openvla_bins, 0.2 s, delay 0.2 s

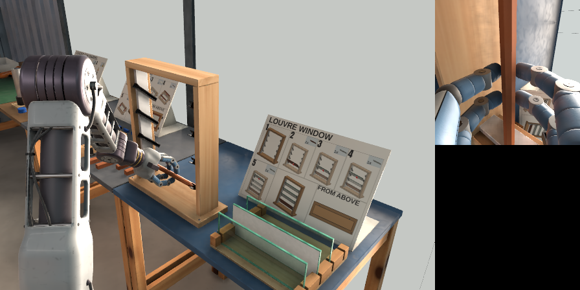R -158 95 1185, 54 36 76, 45 -89 10, 12, tips 19 -13 147, 18 15 147, -18 15 147, -18 -13 147. Camera 676, 0 -91 -41

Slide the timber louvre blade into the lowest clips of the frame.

119 122 115 128 128 128 52 128 123 128 128 131 128 128 131 128 128 124 128
